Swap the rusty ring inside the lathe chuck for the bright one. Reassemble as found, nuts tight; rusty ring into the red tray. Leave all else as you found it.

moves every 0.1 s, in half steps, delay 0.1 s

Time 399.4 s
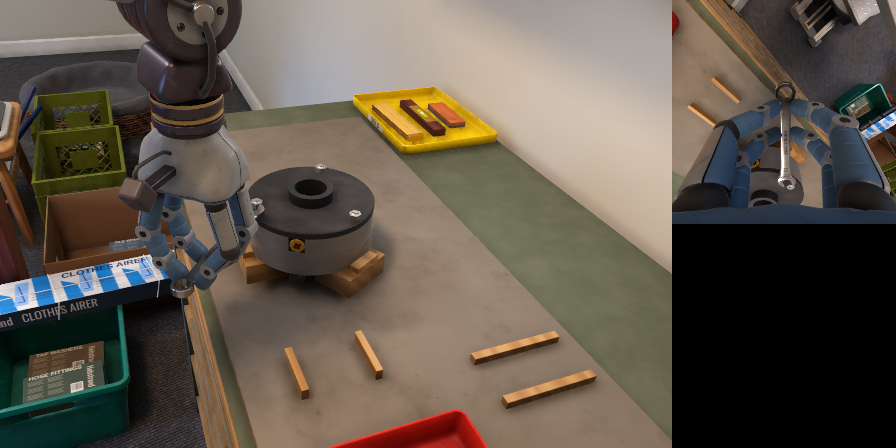C534 R469586364500600500405500531008t518490646i518514646m482513646r482490646e404472319

R511510502500492500500
R507506504
R504504509500498498500
R500500510
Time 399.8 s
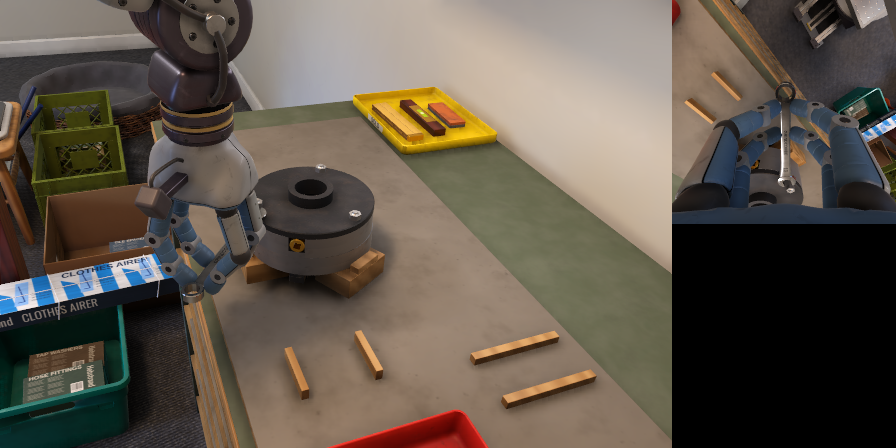C534 R470588365500600500404500526008t518490646i518514646m482513646r482490646e407472320

R499500506
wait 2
R500498500
R500498502
R501500506
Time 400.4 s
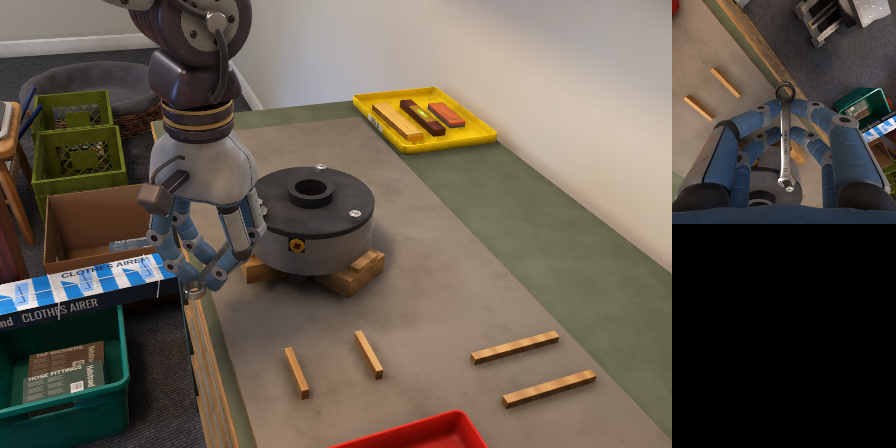C534 R470588366500600500403500526008t518490646i518514646m482513646r482490646e407472321

R500500508
R498500511502500501500
R499500513
R501500512500500500500
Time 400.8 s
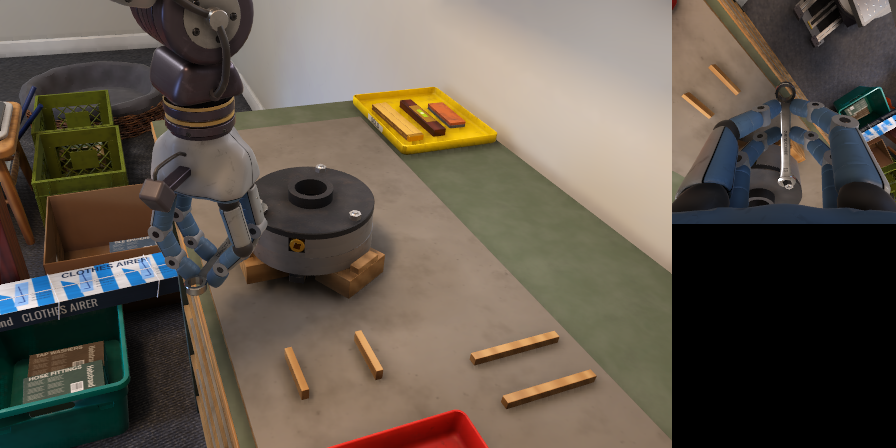C534 R470588368500600500403500526008t518490646i518514646m482513646r482490646e408472321

R500500510
R500500510
R500500510
R499498506
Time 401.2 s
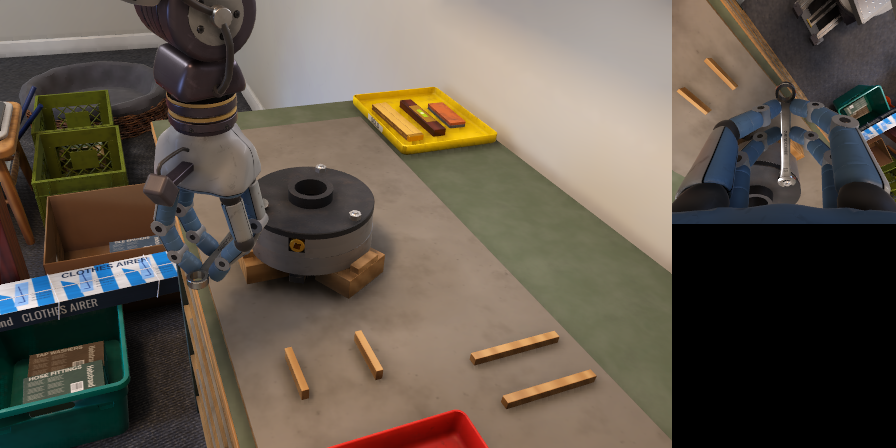C534 R470588370500600500403500526008t518490646i518514646m482513646r482490646e408473323

R501498504
hold
R500500500
hold
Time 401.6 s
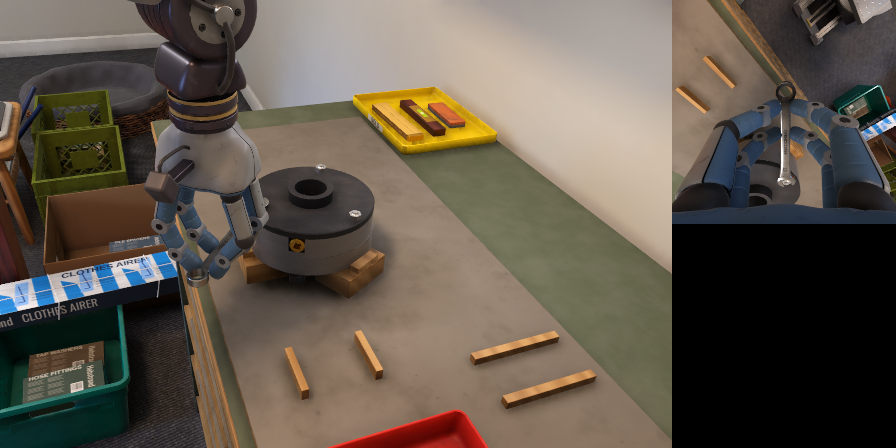C534 R470588371500600500403500526008t518491646i518514646m482513646r482490646e409473323

hold
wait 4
R490500502500510500500t500518490i500472485m500472484r500529483
R481500505500520500500t500520489i500470484m500469482r500531481
R473498508500528500500i500469483r500532481
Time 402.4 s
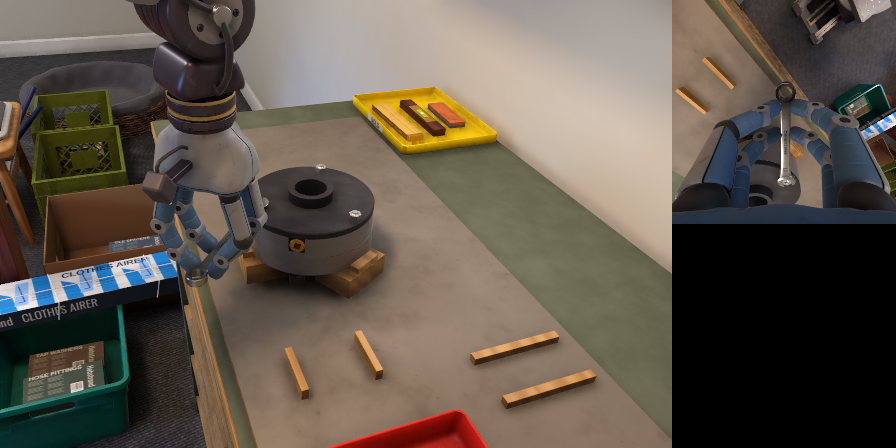C534 R469588371500600500404500529007t518491646i518514646m482513646r482490646e408472323

R468498514500534500500t500521489
R467500516500536500500
R467500518500534500500
R468500520500534502500
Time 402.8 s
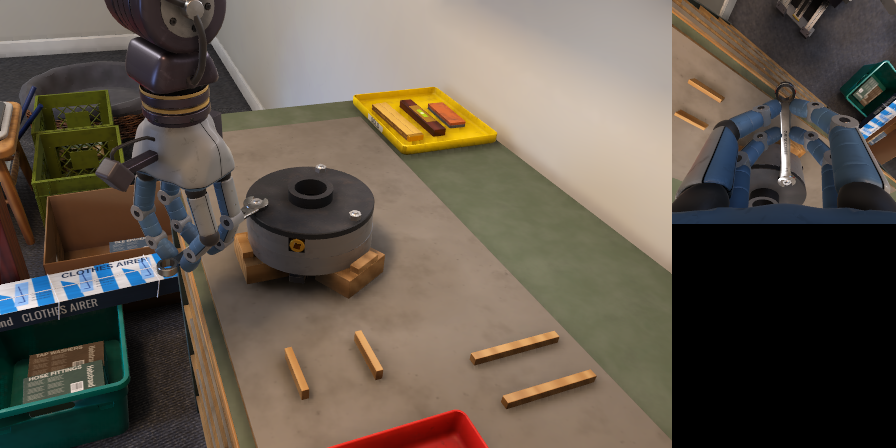C534 R463588373500600500414500551007t518491646i518514645m482513646r482490646e405472321

R470500522500536502500
R471500523500536500500
R473498525500536500500
R476500528500536502500
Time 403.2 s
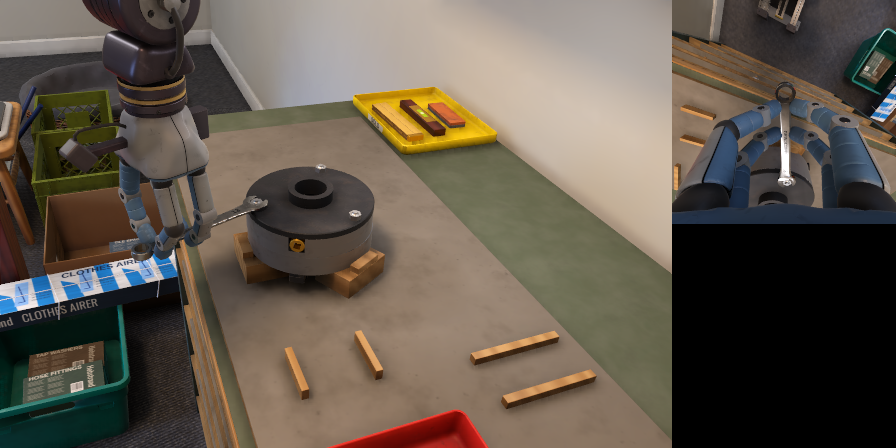C534 R457588378500600500431500572007t518491646i518514645m482513646r482490646e404472322

R476500530500534502500
R478500530500534500500
R482500529502534500500
R486500526502528500500
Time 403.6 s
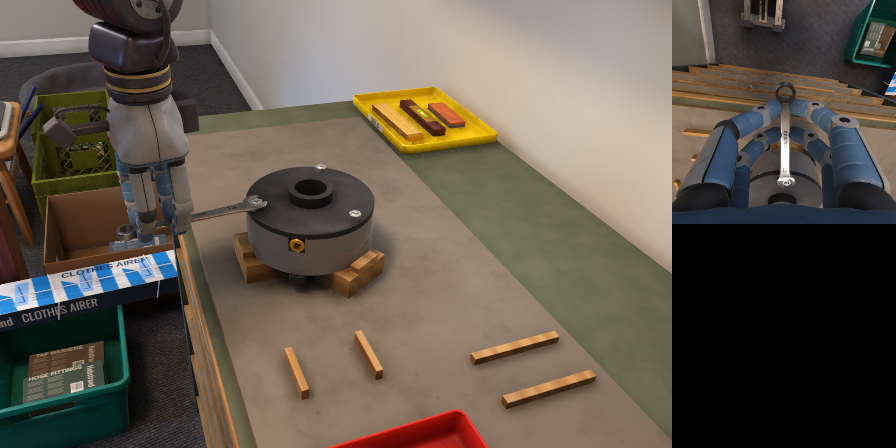C534 R452588385500600500453500588007t518491646i518514645m482513646r482490646e404472324

R489498521500520500500
R493498514500514502500
R496500507500508502500
hold
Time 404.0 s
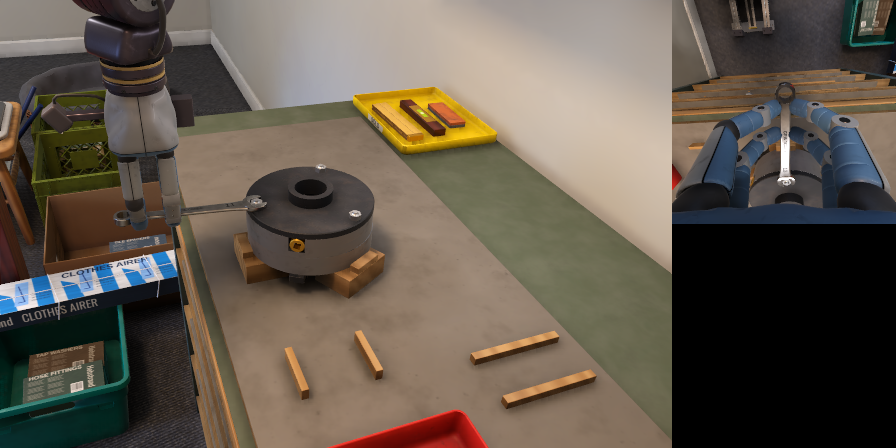C534 R450588389500600500469500595007t518490646i518514645m482513646r482490646e404472326

R497500503
hold
hold
R496498507500506500500
R493498514500514500500
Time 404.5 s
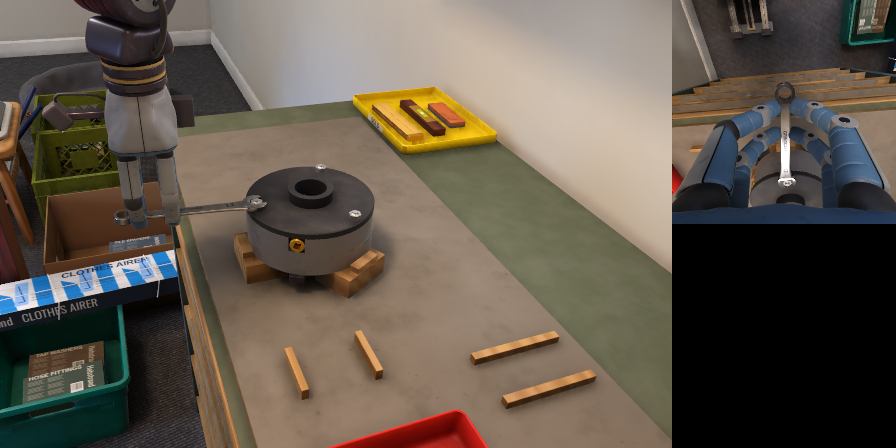C534 R450588390500600500470500595007t518490646i518513645m482512646r482490646e405472326

R493500520500518500500
R491500525502522500500
R492500527502524500500t501522488i499471484
R494498528500524500500
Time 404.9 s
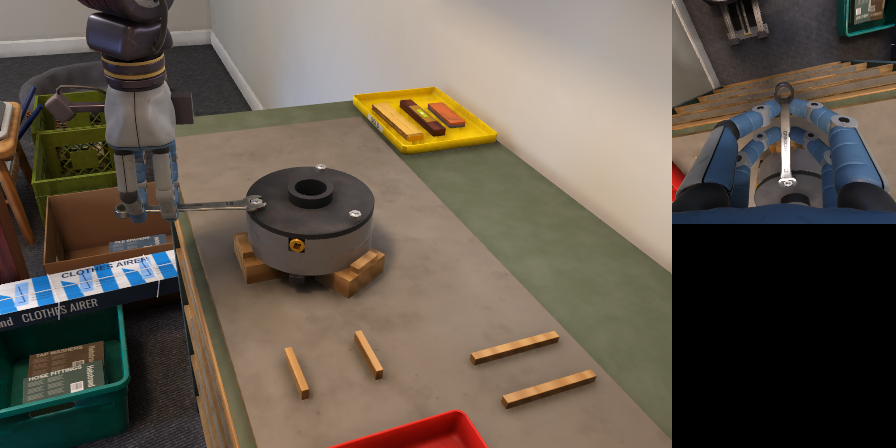C534 R449588393500600500483500599007t518490646i518513645m482512646r482490646e405473328

R494498528500522500500
R496500528502524500500
R499500529502524501500
R499498531502524501500
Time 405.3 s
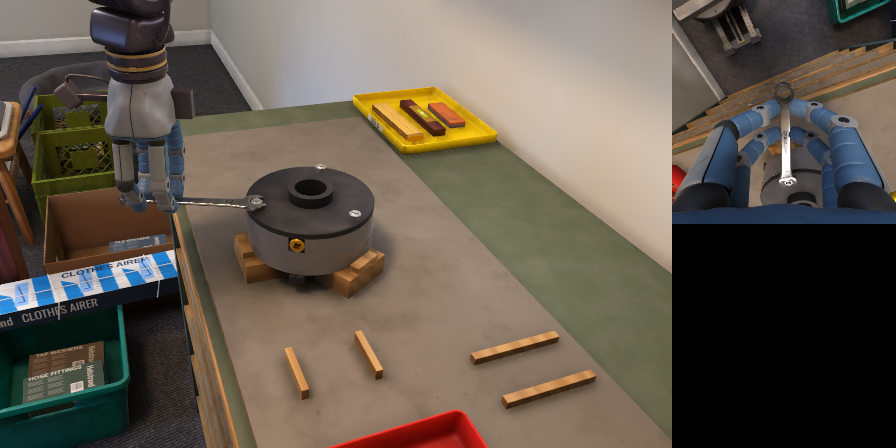C534 R448588398500600500501500600007t518489646i518513645m482513646r482490646e406474331

R501498529502524500500
R501498529502524500500
R503498530500524500500
R505500528500522500500
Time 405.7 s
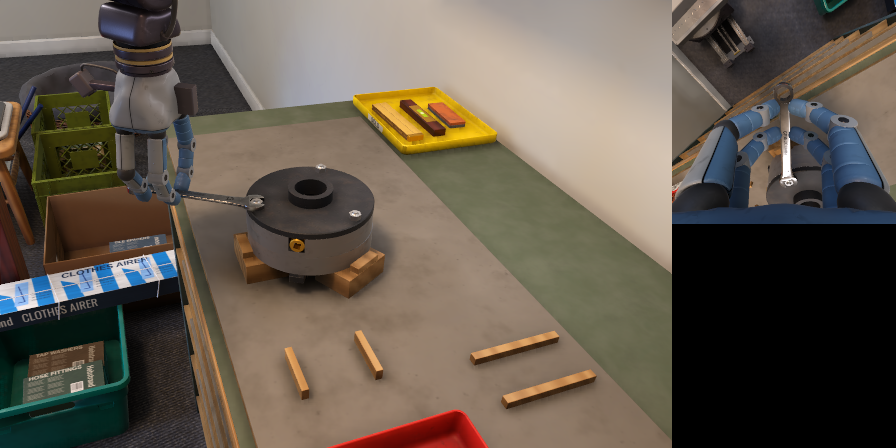C534 R449588403500600500519500598007t518489646i518512645m482513646r482490646e408475335

R506500523502518500500t501523487i499473485m499469482r499531481
R507498519502516500500
R507498513i499475486m499469482
R506498509501504498500
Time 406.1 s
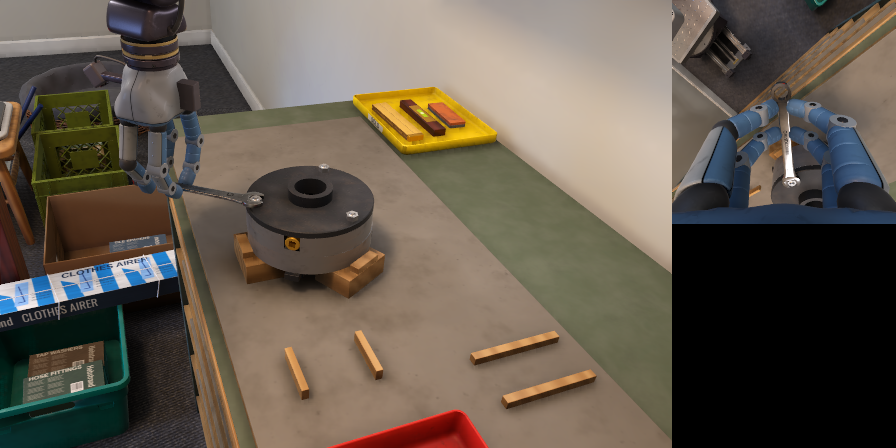C534 R449588407499600500532501595007t518488647i518511645m482513646r482490646e410476338

R504498507501504498500
hold
R505500505502502500500
R505498505502502500500
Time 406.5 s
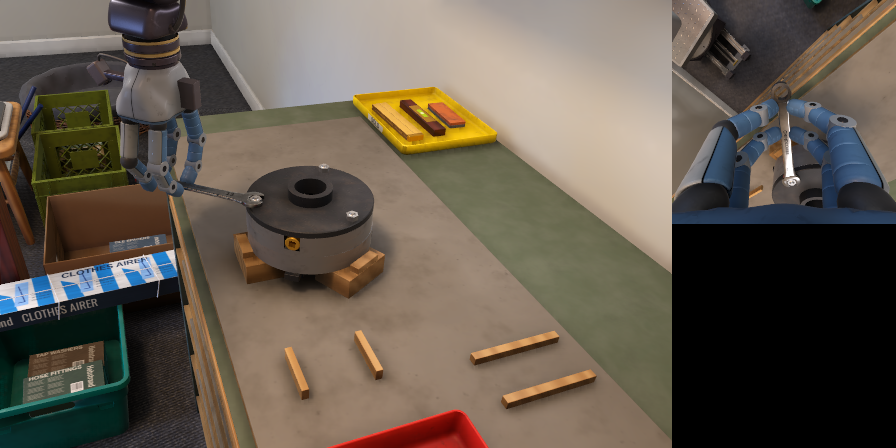C534 R449588408500600500534501594007t518488647i518511645m482513646r482490646e410476339

hold
hold
hold
R501500494502492500500
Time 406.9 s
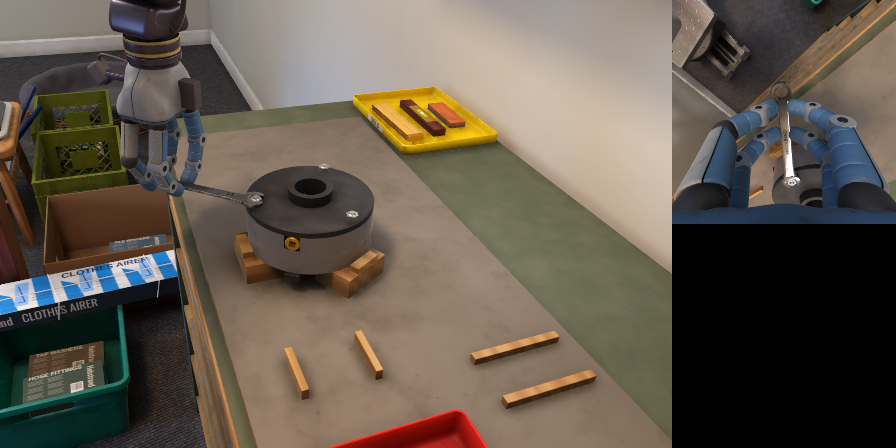C534 R449588408499600500535500594007t518488647i518511645m482513646r482490646e410476339

R498500484502482500500t501523487i499478488m499471483r499529483
R499498486501486498500t500522488i499478489m499472484r499528484
R501498494500496498500t500520489i499478489m499473485r499526485
Rt500519490i499478490m499473486r499526486
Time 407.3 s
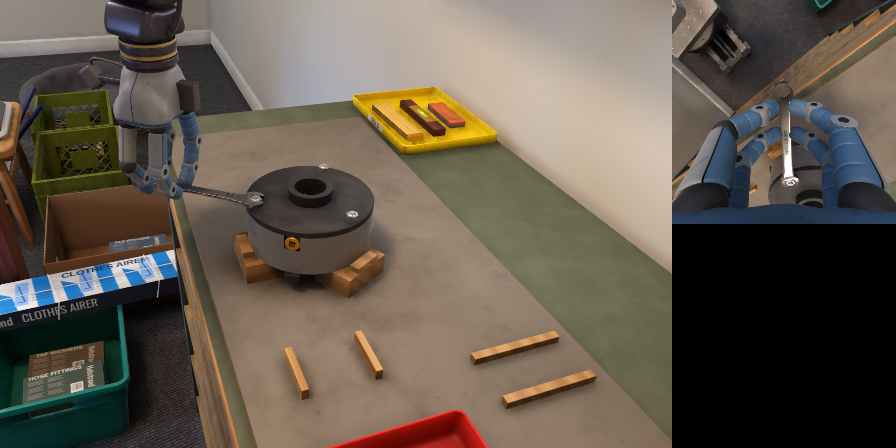C534 R449588406500600501526499597007t519489646i518512645m482513646r482490646e409475337

Ri499478490m499473486r499525487
Rt501519491i499479490m499474486
R500500498
R497500497i499479490r499524487
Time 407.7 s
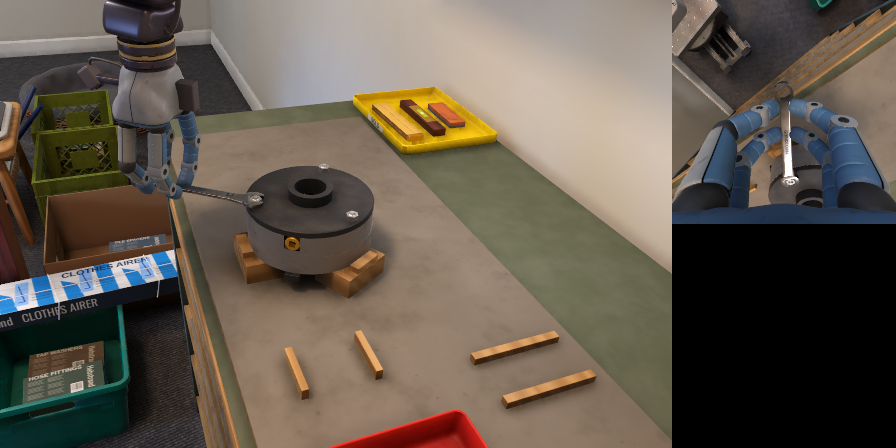C534 R449587406500600500526500597007t518489646i518513645m482514646r482491646e409475337

R493500498t500518491m499474487
R489500498m499474487r499523488
R487500499m499474487r499523488
R487500499
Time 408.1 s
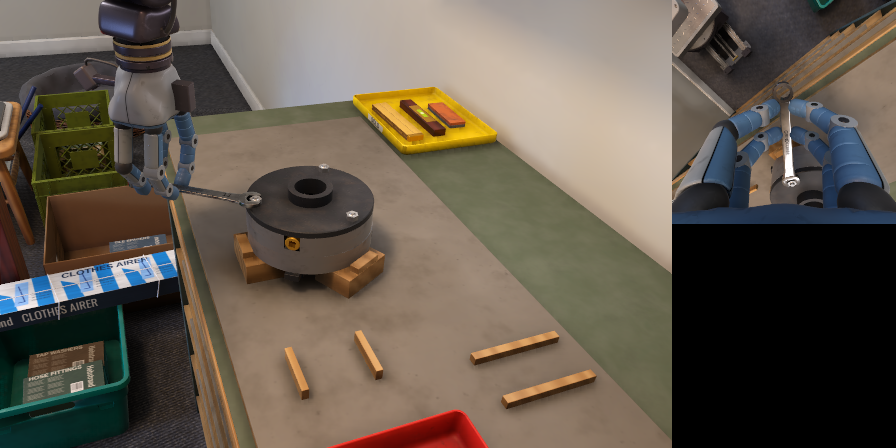C534 R448588406500600500526500597008t518489646i518513645m482514646r482491646e408475336

R490500500
R492500500
R492500500
hold
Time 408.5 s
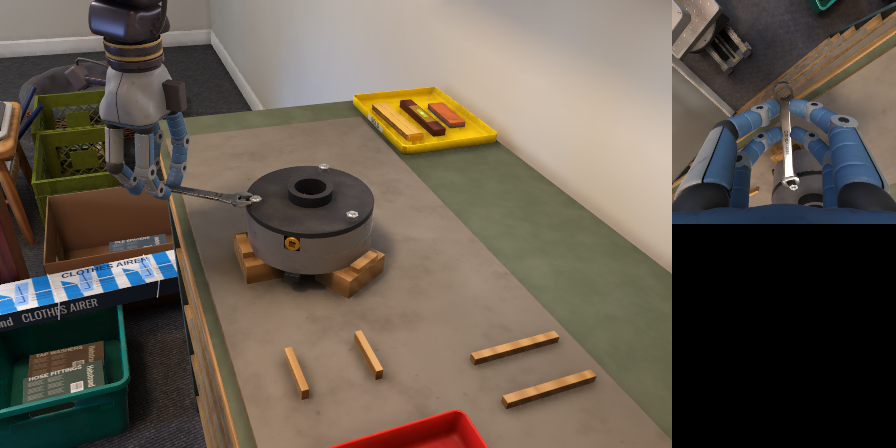C534 R445588406500600500526500597007t518489646i518513645m482514646r482491646e407475336

hold
hold
R500488500
R502476501500498500500
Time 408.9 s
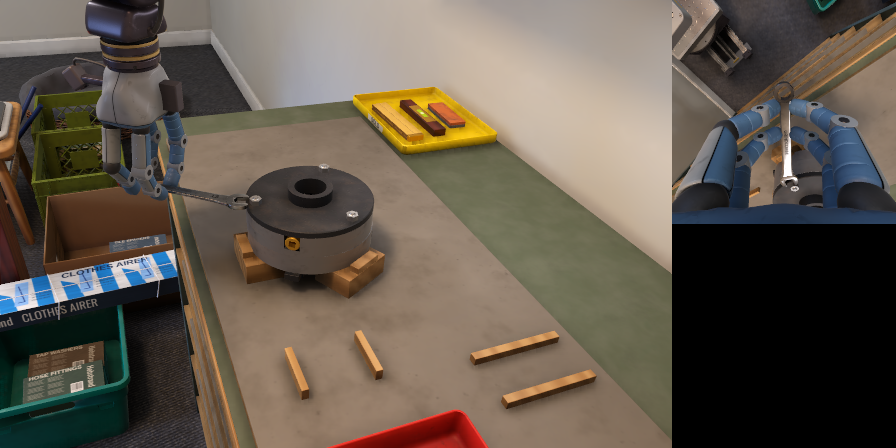C534 R445588406500600500526500597008t518490646i518513645m482513646r482490646e407475336

R510472506500494500500
R518476514500490500500
R527486520500484500500
R539494528500478500500
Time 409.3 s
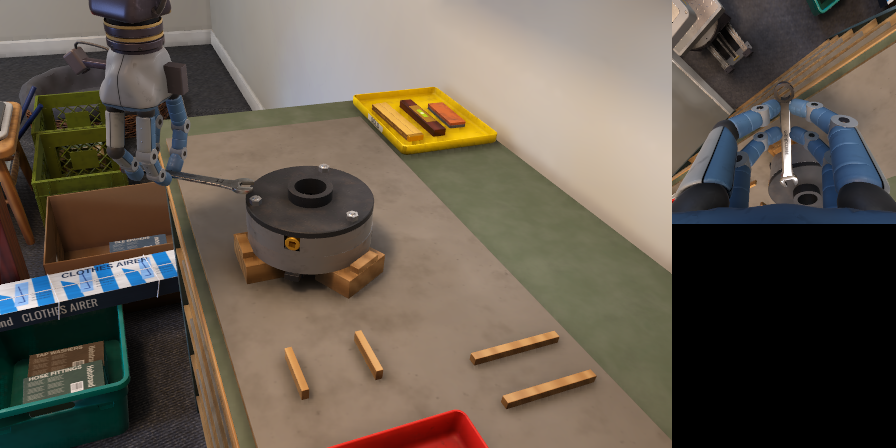C534 R447583407500600500522500598007t518490646i518513645m482513646r482490646e407474335

R550500535500472500500
R551504539500470498500
R540508531500476498500
R527508520500484500500
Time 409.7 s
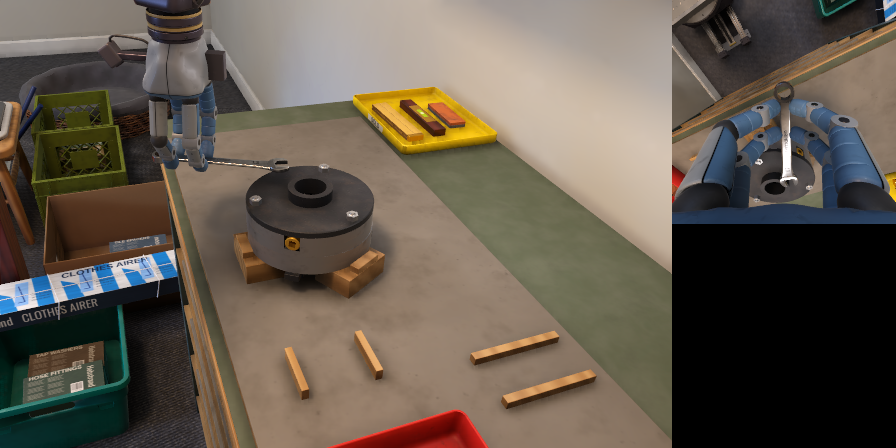C534 R456582414500600500503500600007t518490646i518513645m482513646r482490646e413477342

R515512511500490500500
R507516504
R502512501
R500504500502500500500
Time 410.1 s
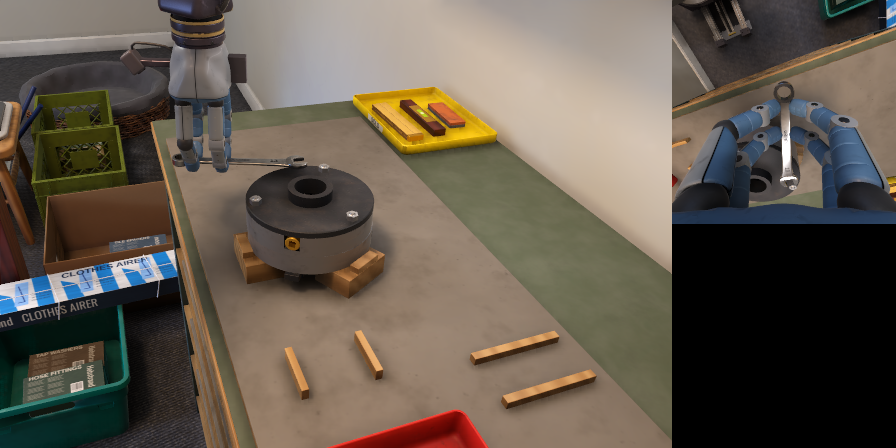C534 R460585417500600499494501600007t518490646i518513645m482513646r482490646e416479347

hold
R500498500
hold
hold
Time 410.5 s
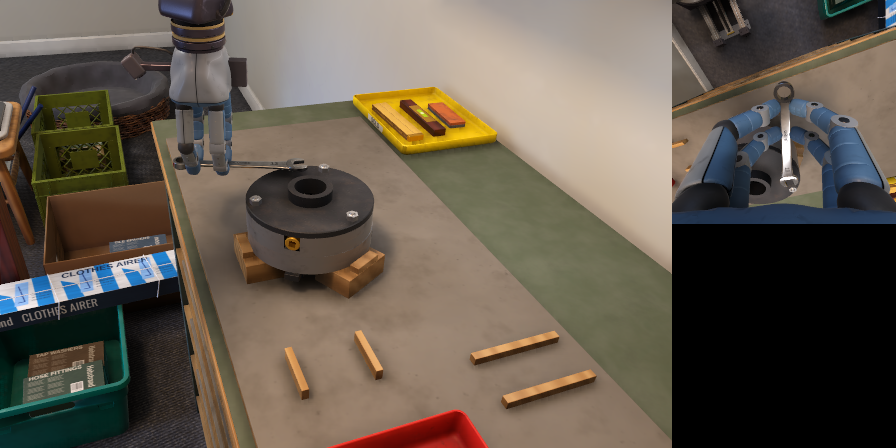C534 R460586417500600500494500600007t518490646i518513645m482513646r482490646e416479347

hold
hold
hold
hold
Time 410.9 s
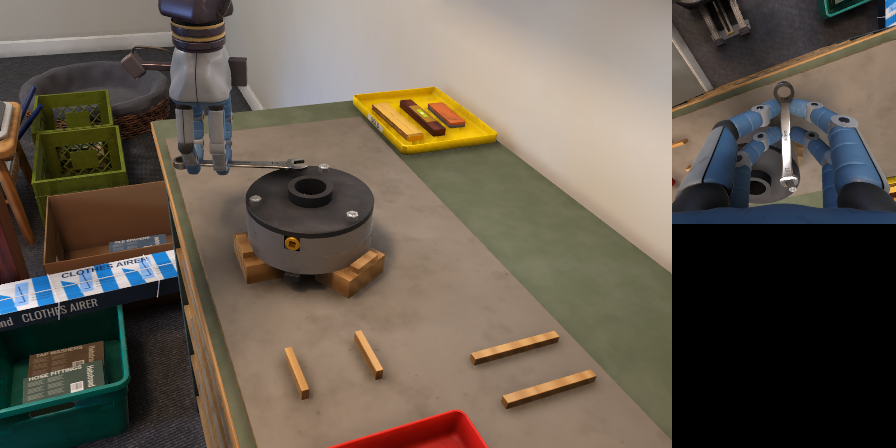C534 R460585417500600500494500600007t518490646i518513645m482513646r482490646e416479347

hold
hold
hold
hold
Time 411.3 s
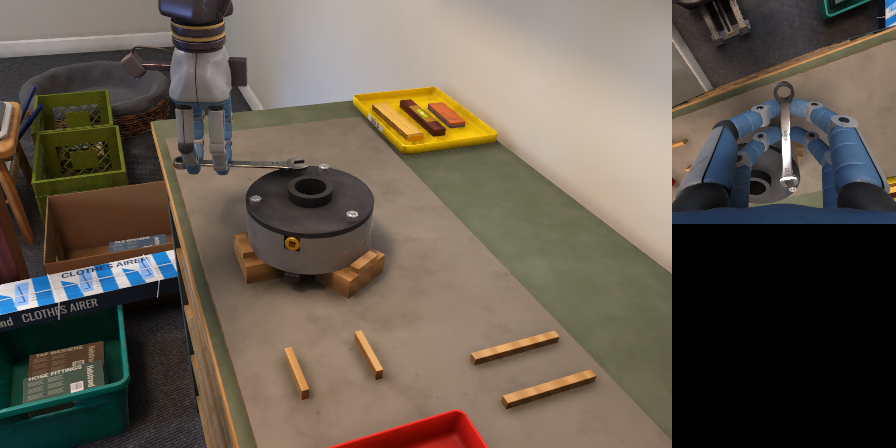C534 R460585417500600500494500600007t518490646i518513645m482513646r482490646e416479347

hold
R506504507500504500500
R509508512500510500500
R512508516500514498500
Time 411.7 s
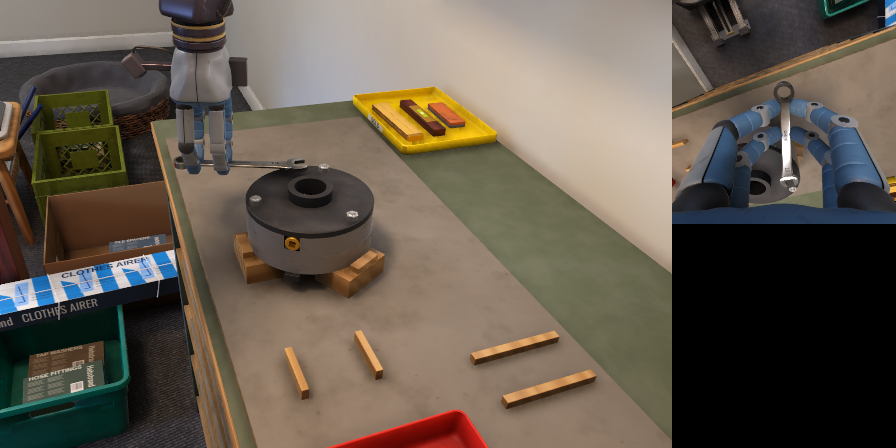C534 R461586418500600500495500600007t518490646i518513645m482513646r482490646e416480347

R512508514500512498500
R513506511500506500500
R512500505
R507498502
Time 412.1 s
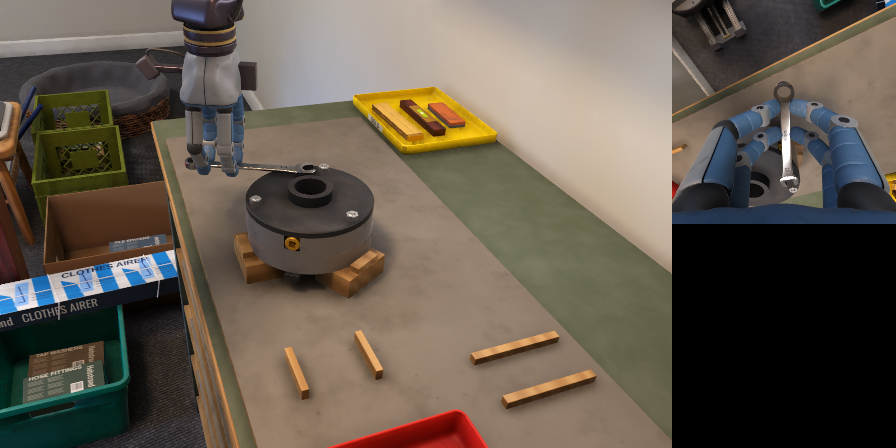C534 R464587421500600500503500600007t518490646i518513645m482513646r482490646e419481350

hold
hold
hold
R504500499
R508500500
